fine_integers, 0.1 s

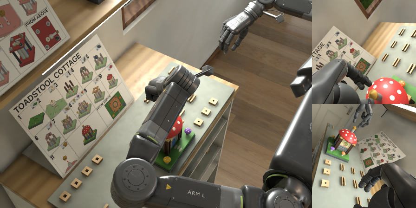R 408 -398 1041, 13 28 -95, 40 86 31, 32, tips 15 24 124, 24 71 125, 7 70 125, -10 41 66, -22 39 59. L 448 2 1092, 0 0 -100, -90 43 0, 24, tips 15 -27 126, 26 -64 129, 6 -67 127, -10 -41 64, -22 -40 58. Base. Camera 41 686 2014, 35 -55 -76, -84 -54 0
40757,-39801,104126,6627,29682,4762,3185,1542,2359,12409,2388,7066,12542,655,7022,12491,-1024,4055,6554,-2177,3922,5933,44832,241,109177,16836,-26522,11,2351,1537,-2680,12557,2559,-6403,12878,650,-6659,12665,-1013,-4097,6358,-2158,-3986,5779,0,0,0

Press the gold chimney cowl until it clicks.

40733,-39786,104143,6622,29676,4758,3196,1553,2347,12411,2387,7102,12534,653,7029,12488,-1032,4029,6512,-2108,3914,5854,44486,1356,111678,16604,-26667,-13,5625,1521,-1019,12444,2459,-8203,12678,650,-8259,12565,-1012,-4092,6508,-2150,-3956,5907,6,0,1
